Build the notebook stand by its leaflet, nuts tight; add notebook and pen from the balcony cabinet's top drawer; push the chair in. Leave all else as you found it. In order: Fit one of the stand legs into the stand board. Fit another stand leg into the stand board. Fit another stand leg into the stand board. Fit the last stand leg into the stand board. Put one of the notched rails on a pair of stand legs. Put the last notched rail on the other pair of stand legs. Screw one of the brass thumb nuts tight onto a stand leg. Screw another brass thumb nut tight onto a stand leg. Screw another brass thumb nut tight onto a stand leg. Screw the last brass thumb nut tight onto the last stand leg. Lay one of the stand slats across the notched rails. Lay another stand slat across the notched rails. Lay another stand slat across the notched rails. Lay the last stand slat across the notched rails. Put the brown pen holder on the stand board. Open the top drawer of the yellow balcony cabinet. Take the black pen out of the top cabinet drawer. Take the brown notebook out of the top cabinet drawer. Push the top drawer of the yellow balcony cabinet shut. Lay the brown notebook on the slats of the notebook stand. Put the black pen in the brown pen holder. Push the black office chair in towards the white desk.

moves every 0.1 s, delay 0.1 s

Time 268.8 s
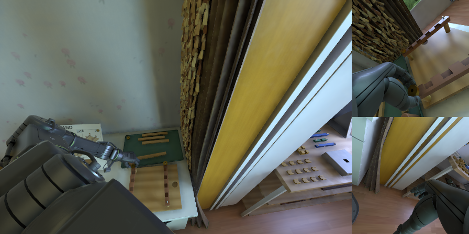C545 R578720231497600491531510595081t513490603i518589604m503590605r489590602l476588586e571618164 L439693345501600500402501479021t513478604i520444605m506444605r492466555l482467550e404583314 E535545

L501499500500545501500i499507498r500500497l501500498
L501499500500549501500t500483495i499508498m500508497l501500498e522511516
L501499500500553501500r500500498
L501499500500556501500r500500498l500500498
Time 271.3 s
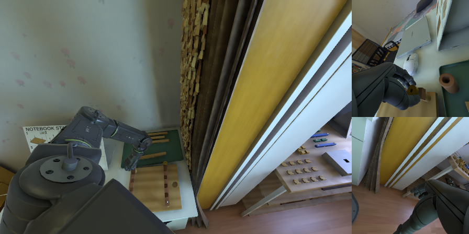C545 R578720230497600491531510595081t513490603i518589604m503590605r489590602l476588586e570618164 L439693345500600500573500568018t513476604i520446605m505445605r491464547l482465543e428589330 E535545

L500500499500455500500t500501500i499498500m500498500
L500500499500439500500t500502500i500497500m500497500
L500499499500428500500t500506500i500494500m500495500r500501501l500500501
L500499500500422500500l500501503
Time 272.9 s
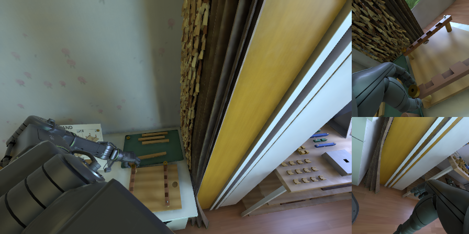C545 R578720231497600491531510595081t513490603i518589604m503590605r489590602l476588586e571618164 L439693345500600500405500470032t513483605i520439605m505439605r492466555l482468550e404583313 E535545

L500499499500496500500
hold
hold
hold
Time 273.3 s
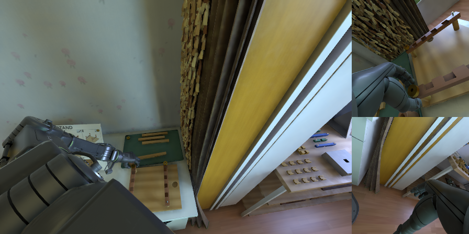C545 R578720230497600491531510595081t513490603i518589604m503590605r489590602l476588586e571618164 L439693345500600500407500464032t513483605i520439605m505439605r492467555l482468550e403583312 E535545

L501500499500501500500t500497500i500502500m500503500
L501500499500502500500t500495500i500508500m500505500
L501500499500503500500t500495500i500509500
L501500499500504500500t500495500i500505500m500505500
L500500499500505500500t500496500i501500500m500505500
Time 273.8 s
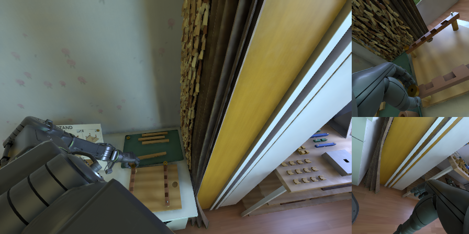C545 R578720231497600491531510595081t513490603i518589604m503590605r489590602l476588586e571618164 L439693345500600500406500465023t513479605i520444605m505443605r492467555l482468550e403583312 E535545

L500499499500507500500t500498500i500499500
L500499499501515500500t500495499i499505499m500502499r500500499
L500499499501524500500t501489497i499508498m500504498r500500497l501499498
L500500499500533500500t500493498i499506499m500502498
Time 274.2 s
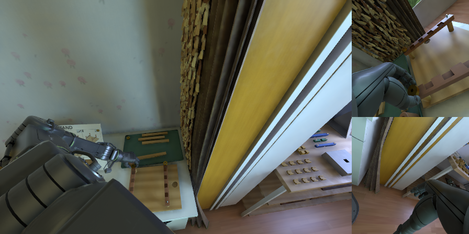C545 R578720230497600491531510595081t513490603i518589604m503590605r489590602l476588586e571618164 L439693345500600500404500473020t513477605i520444606m505445606r492467555l482468550e404583313 E535545

L500499499500540500500t500491497m500503498
L500499499500545501500t500490497i499506498m500504498r500500498l500500498
L500499499500549501500t500488496i499507498m500505498r500500498e523511518
L500499499500553501500t500486496i499508498m500506498r500500498l500500498
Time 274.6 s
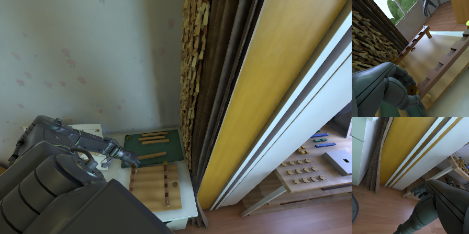C545 R578720230497600491531510595081t513490603i518589604m503590605r489590602l476588586e571618164 L439693345501600501401501511018t513476604i520446606m505446605r492466552l482467548e408586316 E535545

L500499499500556501500t500485496i499508498r500500498l500500498
L500499500500559501500t501484495m500507498r500500498
L500499500500561501500r500500498l500499498
L500499500500563501500r500499498
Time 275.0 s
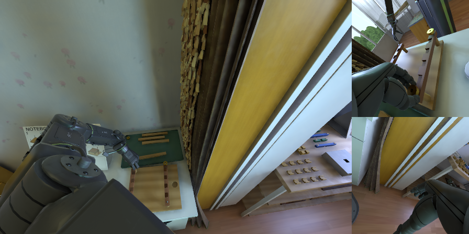C545 R578720230497600491531510595081t513490603i518589604m503590605r489590602l476588586e571618164 L439694345501600501424500564017t513476604i520447605m505446605r492467550l482467545e415589321 E535545

L500499499500565501500
L500499499500567501500
L500499499500569501500
L500499499500571501500t500484495i499508497m500507497r500499499l500499499
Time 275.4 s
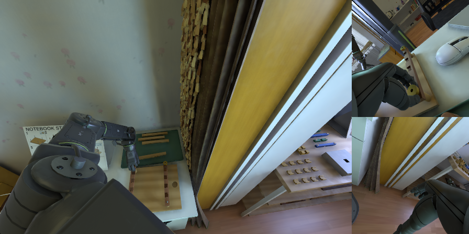C545 R578720230497600491531510595081t513490603i518589604m503590605r489590602l476588586e570618164 L439694345500600501482500598017t513476604i520446605m505446605r492466548l482466544e424591326 E535545

L500499499500571500500
L500499500500563500500
L501499500500550500500
L501499500500532500500
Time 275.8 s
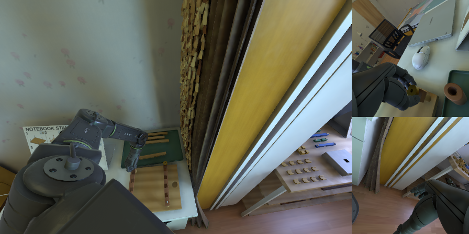C545 R578720230497600491531510595081t513490603i518589604m503590605r489590602l476588586e570617164 L438694345501600500554500584017t513476604i520447605m505446605r492465547l482465543e427590329 E535545

L501499499500517500500
hold
L500499499
hold
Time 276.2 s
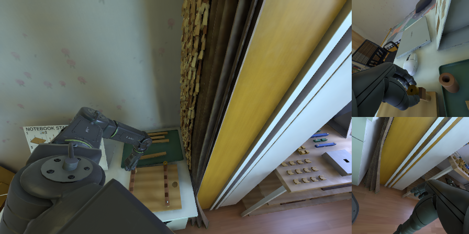C545 R578720230497600491531510595081t513490603i518589604m503590605r489590602l476588586e571618164 L439694345501600500575500566017t512476604i521447605m505446605r492465547l482465543e428589330 E535545

hold
L500499499500498500500t501492498i499504499m500504499
L500499499500494500500t500499500i500501500m500501500
L500499499500485500500t500501500i500499500m500499500
L500499499500473500500t500502500i500498500m500498500
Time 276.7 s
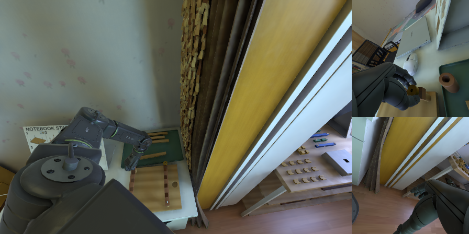C545 R578720230497600491531510595081t513490603i518589604m503590605r489590602l476588586e571618164 L439694345500600500574500567018t512476604i521446605m505445605r492465547l482465543e428589330 E535545

L500500499500455500500t500502500i500498500m500498500
L500500499500439500500t500502500i500497500m500497500
L500500499500428500500t500505500i499494500m500495500r500501503l500501502
L499499499500422500500i499495500l501502503
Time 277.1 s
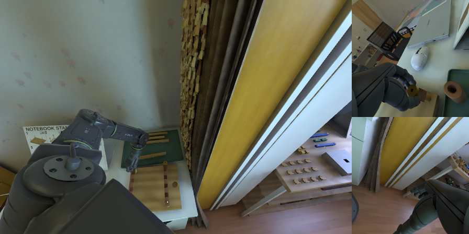C545 R578720230497600491531510595081t513490603i518589604m503590605r489590602l476588586e570618164 L439694345500600500543500590023t512479604i521444605m505443605r492465547l482465543e427591328 E535545

L499499500500420500500r500502504l501502505
L499499500500419500500r500500505l500500503
L499498500500419499500r500500504l500500503e466489483
L499498500500420499500
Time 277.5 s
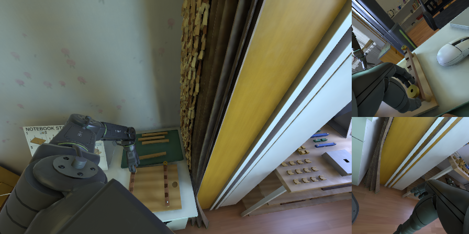C545 R578720230497600491531510595081t513490603i518589604m503590605r489590602l476588586e571618164 L439694345500600500461500592032t512483604i520439605m505439605r492467552l482467547e422592324 E535545

L499498500500422499500r500500502l500501502
L498498500500425500500l500500501
L498499500500431500500l500500501
L498499499500438500500
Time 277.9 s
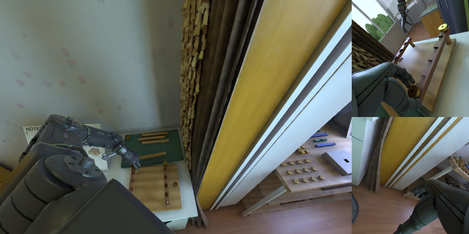C545 R578720230497600491531510595081t513490603i518589604m503590605r489590602l476588586e571617164 L439694345500600500405500532032t512483604i520439605m505439605r492466555l482467549e411587318 E535545

L498499499500450500500
L498499498500463500500
L498499498500478500500
L499500498500489500500
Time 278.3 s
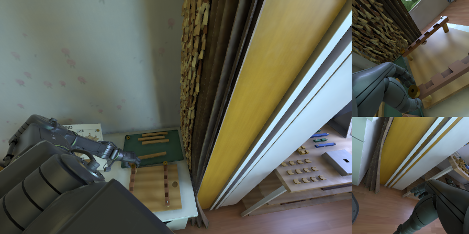C545 R578720231497600491531510595081t513490603i518589604m503590605r489590602l476588586e571617164 L439693346500600500404500473032t512483604i520439605m505439605r492466555l482467550e404583314 E535545

hold
hold
hold
hold
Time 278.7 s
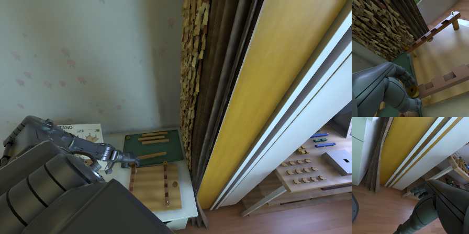C545 R578720230497600491531510595081t513490603i518589604m503590605r489590602l476588586e571617164 L439693345500600500407500464032t512483604i520439605m505439605r492466555l482467550e403582312 E535545

L501499499500501500500t501494500i500505500m500505500
L501500499500502500500t501490500
L501500499500503500500t500495500i500505500m500505500
L500500499500504500500t500496500i500506500m500505500
L501499499500504500500t500499500i500501500m500501500
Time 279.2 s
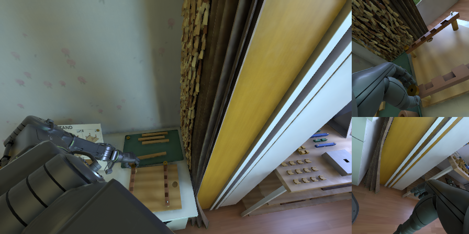C545 R578720231497600491531510595081t513490603i518589604m503590605r489590602l476588586e571617164 L439694345500600500406500466022t513478605i520443605m505443605r492466555l482467550e403583313 E535545

L501499499500506500500t500494498i499502499m500502499
L501499499500515500500t501487496i499505498m500504498r500500498l501500498
L501499500500525500500t502482494i499508497m500507497
L501499500500534500500r500500497
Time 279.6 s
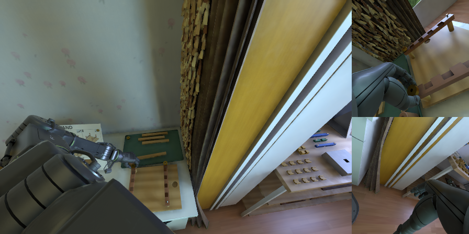C545 R578720231497600491531510595081t513490603i518589604m503590605r489590602l476588586e571617164 L439693345500600500404500472019t513477604i520445605m505445605r492466555l482467550e404583313 E535545

L501499499500540500500t501483495i499508498m500507498l500500498
L501499499500545501500m500506498r500500498
L501499498500549501500r500500498l500500498
L501499499500553501500r500500498l500500498
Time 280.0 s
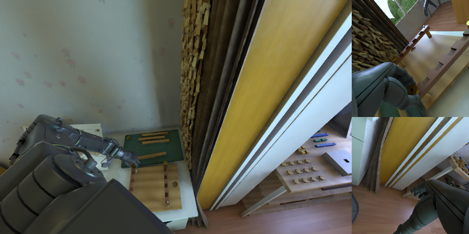C545 R579720230497600491531510595081t513490603i518589604m503590605r489590602l476588586e571617164 L439694345501600500401501511017t514476604i520446605m505447605r492466552l482467547e408585316 E535545

L500499499500557501500
L500499499500559501500r500500498l500499498
L500499499500561501500
L500499499500563501500
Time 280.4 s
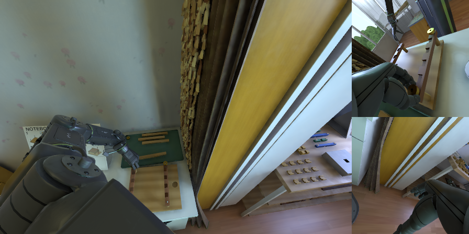C545 R578720230497600491531510595081t513490603i518589604m503590605r489590602l476588586e571617164 L439694345501600501423500564017t514476604i520446605m505447605r492466550l482467545e415590321 E535545

L500499499500565501500r500499498l500499499
L500499499500568501500e527501517
L500499499500570501500
L500499499500572501500
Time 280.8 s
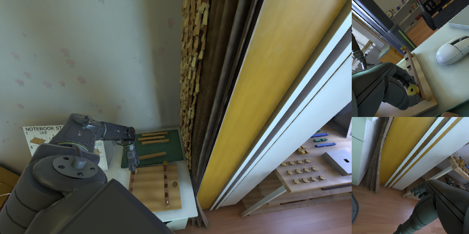C545 R578720230497600491531510595081t513490603i518589604m503590605r489590602l476588586e570617164 L439694345501600501481500598017t513476604i520446605m505447605r492466548l482465543e423592325 E535545

L500499499500572501500t499483495r499499499
L500500499500563501500
L500499499500551500500
L500499499500533500500
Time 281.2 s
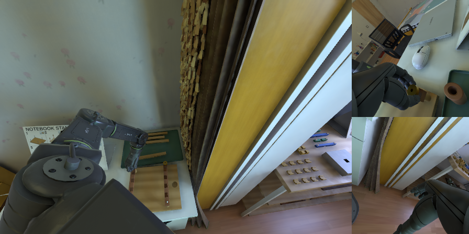C545 R578720230497600491531510595081t513490603i518589604m503590605r489590602l476588586e570617164 L439694345500600500554499584017t513476604i520446605m505447605r492465547l482465543e428590329 E535545

hold
Lt501486495i499506498m500505498r500499500
Lt500489496i499505498m500504498
hold
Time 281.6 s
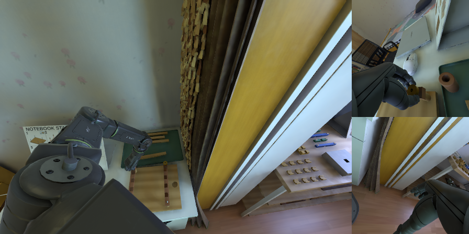C545 R578720230497600491531510595081t513490603i518589604m503590605r489590602l476588586e571617164 L439694345500600500575500566017t512476604i520446605m505446605r491465547l482465543e428589330 E535545

Lt500489497
hold
hold
L499499499
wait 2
L499499499500498500500t500494499i500503500m500502500
L499499499500494500500t500499500i500499500m500500501
L499499499500485500500t500501500m500499500
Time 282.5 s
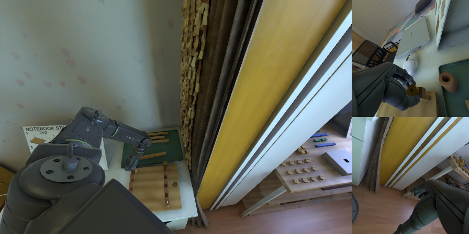C545 R578720230497600491531510595081t513490603i518589604m503590605r489590602l476588586e570617164 L439694345500600500575500566018t512476604i520445605m505446605r491464547l482465543e428589330 E535545

L499499499500473500500t500501500i500498500m500498500
L499499499500455500500t500502499i500498500m500497499
L500499499500439500500t500502500i500497500m500497500
L500499499500428500500t501503500i500497500m500496500
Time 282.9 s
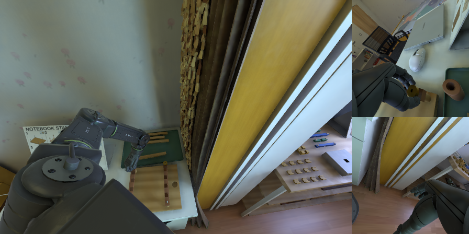C545 R578720230497600491531510595081t513490603i518589604m503590605r489590602l476588586e570617164 L438694345500600500550500586023t512479604i520443605m505443605r491464547l482465543e428590329 E535545

L500499499500422500500
L500499499500420499500t501502500i500498500m500497500r500500503l500501503
L500499500500419499500t500502500i500498500r500501503
L499499500500419499500r500502506l500502505
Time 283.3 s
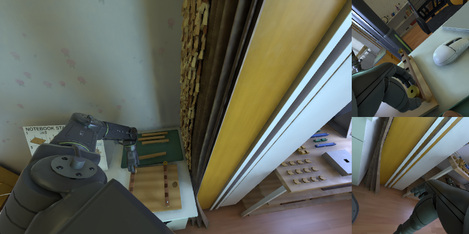C545 R578720230497600491531510595081t513490603i518589604m503590605r489590602l476588586e571617164 L439694344499600500471500596029t513482604i520440605m505439605r491464549l482466545e424592326 E535545

L499499501500420499500
L499498501500422499500r500500503l501501503
L499498501500425500500r500500502
L499498500500431500500r500500502l501500501
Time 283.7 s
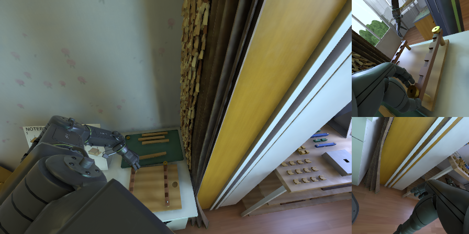C545 R578720230497600491531510595081t513490603i518589604m503590605r489590602l476588586e571617164 L439694345500600500409500541031t512483604i520439605m505439605r492466553l482467549e413589319 E535545

L499498499500438500500l500500501
L498499499500451500500
L498499498500463500500
L498500498500478500500
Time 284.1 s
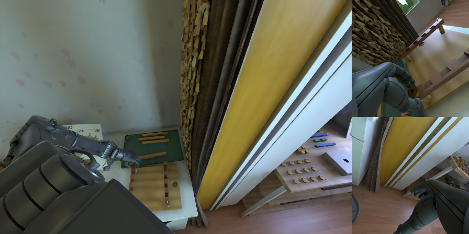C545 R578720231497600491531510595081t513490603i518589604m503590605r489590602l476588586e571617164 L439693345500600500402500478032t512483604i520439605m505439605r492466555l482467550e405584314 E535545

L500500498
hold
hold
hold
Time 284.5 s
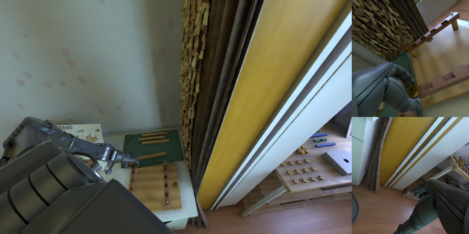C545 R578720231497600491531510595081t513490603i518589604m503590605r489590602l476588586e571617164 L439694345500600500406500465032t512483604i520439605m505439605r492466555l482467550e403583312 E535545

hold
hold
hold
L501500500
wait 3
Lt500497500i500502500m500502500
L500499500500502500500t500492500i500507500m500508500
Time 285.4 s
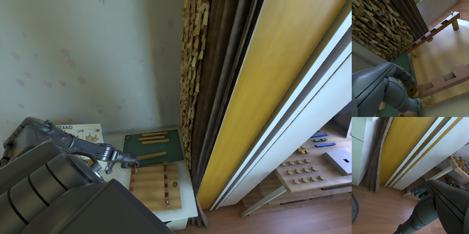C545 R578720230497600491531510595081t513490603i518589604m503590605r489590602l476588586e571617164 L439694345501600500406500465031t512483604i520439605m505439605r492466555l482467550e403583312 E535545

L500499500500503500500t500498500i500500501m500501500
L500499500500504500500t501492498i500503499m500503499r500500499l500500499
L500499499500504501500t500501500i500503500m500503500r500501500l501500500
L500499499500506500500i500505500
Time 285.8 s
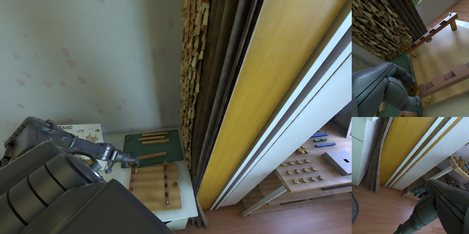C545 R578720231497600491531510595081t513490603i518589604m503590605r489590602l476588586e571617164 L439694345500600500405500467022t513477604i520443605m505443605r492466555l482467550e403583312 E535545

L501499500501514500500m500504501r500500501
L500499499501524500500t500497500i500501500m500501500
L500500499500534500500t501489497i499503498m500503498r500499498l500499499
L499500499500540500500t501484496i499505498m500505497l500500498e517507515
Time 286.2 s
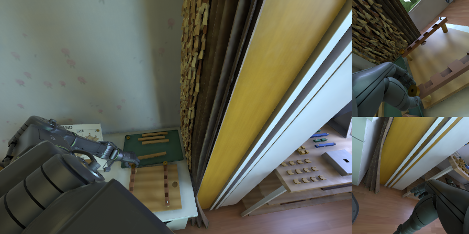C545 R578720231497600491531510595081t513490603i518589604m503590605r489590602l476588586e571617164 L439693345501600501401501483021t513479605i520445606m505446605r492466555l483467550e404583313 E535545

L500500500500545501500t501484495i499506498m500506497
L500499500500549501500t500484495i499507498r500500498l500500498
L500499500500553501500t500484495i499508498m500508497r500500498l501500498
L500499499500557501500r500500498
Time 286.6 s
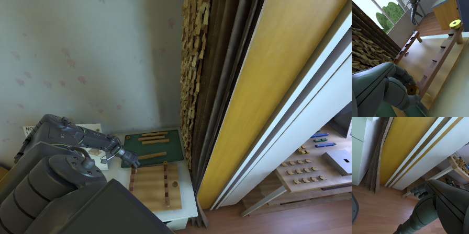C545 R578720230497600491531510595081t513490603i518589604m503590605r489590602l476588586e571617164 L439693345501600501405501531017t514476604i519446605m505446604r492466553l482467548e410586318 E535545

L500499499500559501500t499484495r500500498l501500498
L500499500500561501500
L500499500500563501500r500500498l500500498
L500499500500565501500
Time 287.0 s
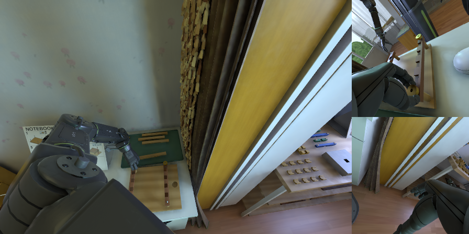C545 R578720230497600491531510595081t513490603i518589604m503590605r489590602l476588586e571617164 L439693345501600501442500581017t513476604i519446605m506446605r492466551l483467546e418590322 E535545

L500499500500567501500r500500498l500500498
L500499500500570501500
L501499500500572501500
L500499500500571501500m499508497r500499499l500499500
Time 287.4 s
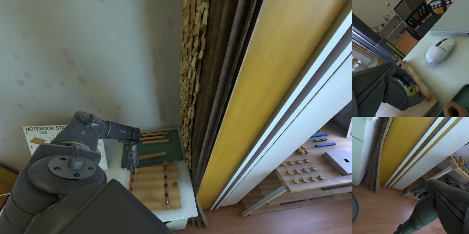C545 R578720230497600491531510595081t513490603i518589604m503590605r489590602l476588586e570617164 L438693345500600500510500600017t512476604i519447605m506446605r492466549l482467544e425591327 E535545

L501499500500563500500
L501499499500550500500
L501499499500532500500
L500499499500517500500r499499499l500499499
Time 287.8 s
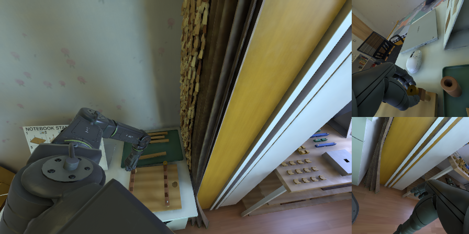C545 R578720230497600491531510595081t513490603i518589604m503590605r489590602l476588586e570617164 L438693345500600500569500573017t512476604i519447605m505446605r492465548l482466544e428590329 E535545

hold
L500499499
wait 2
L500499499500498500500t500492498i500503499m500504499
L500499499500494500500t499500500i500501500m500501500
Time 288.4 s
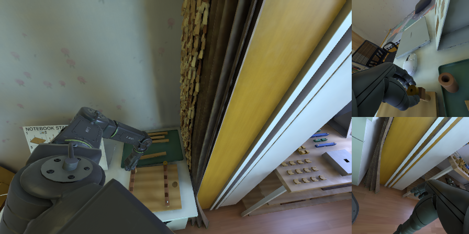C545 R578720230497600491531510595081t513490603i518589604m503590605r489590602l476588586e571617164 L439693345500600500575500566017t512476604i519446605m505446605r491464547l482465543e428589330 E535545

L500499499500485500500t500501500i500499500m500499500
L500500499500473500500t500501500i500498500m500498500
L500500499500455500500t500502500i500498500m500498500e500504498
L500500499500439500500t500503500i500497500m500497500
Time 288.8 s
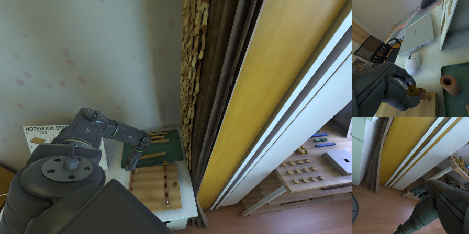C545 R578720230497600491531510595081t513490603i518589604m503590605r489590602l476588586e571617164 L439693345500600500566500575021t512478604i520445605m505444605r491464547l482465543e428590329 E535545

L500499499500428500500t500505500i500495500m500495500r500500502l500500502
L500499500500422500500t501504500r500501503l500501503
L499499500500420500500r500501506l500502505
L499499500500420500500r500501505
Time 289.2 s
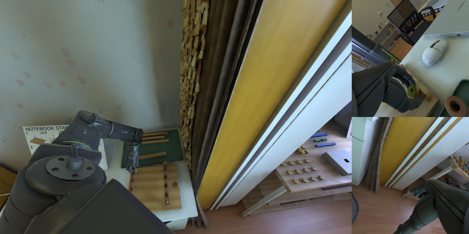C545 R578720230497600491531510595081t513490603i518589604m503590605r489590602l476588586e570617164 L439694345500600500503500600030t512482604i520440605m505439605r491465549l482465544e426592327 E535545

L499498500500420499500i500499500r500500503l500500503
L499498500501420499500r500500502l501500501
L499498500501422499500l501500501
L498498500500425500500l501500501
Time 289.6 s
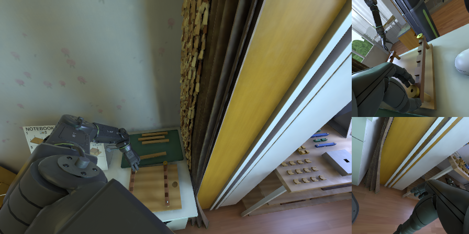C545 R578720230497600491531510595081t513490603i518589604m503590605r489590602l476588586e571617164 L439694345500600500426500567032t513483604i520439605m505438605r491466553l482467548e416590322 E535545

L498498500500431500500r500500501l500500501
L498499499500438500500l500500501
L499499499500450500500
L499499498500463500500r500501501
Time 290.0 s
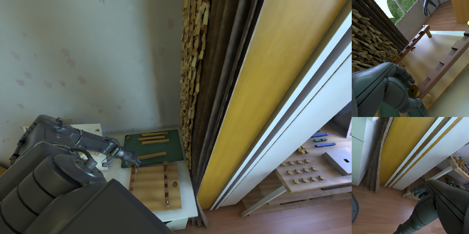C545 R578720231497600491531510595081t513490603i518589604m503590605r489590602l476588586e571617164 L439694346500600500400500497032t513483604i520438605m505438605r491466555l482467549e407584315 E535545

L499499498500478500500
L499500498500489500500
hold
L500500499
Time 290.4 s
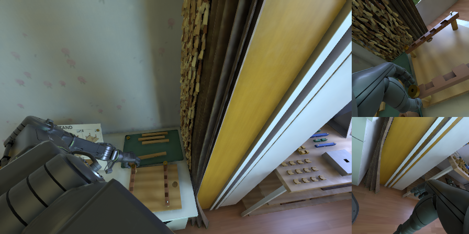C545 R578720231497600491531510595081t513490603i518589604m503590605r489590602l476588586e571617164 L439693345500600500406500465032t513483604i520438605m505438605r491466556l482467550e403583312 E535545

hold
hold
L501499498500501500500t500498500i500502500m500503500
L501499498500502500500t500492500i500508500m500505500
